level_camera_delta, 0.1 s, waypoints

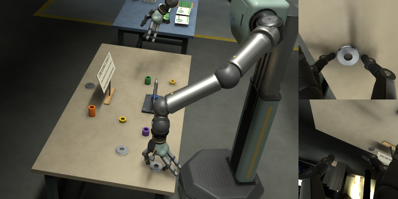R 39 949 2016, -60 80 6, 28 27 -92, 64, tips 0 -42 145, 23 102 130, 0 40 147, -23 102 130. L 117 1198 1173, 1 100 0, -91 0 41, 61, tips 0 40 145, 23 -102 129, 0 -38 146, -23 -102 129. Base. Camera 2065, 4 58 81, 100 -7 0

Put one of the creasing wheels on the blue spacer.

R500500499500500500499t500499500i500500500m500500500r500500500 L501501500500500500476t500488500i500500500m500512500r500500500 B500500500
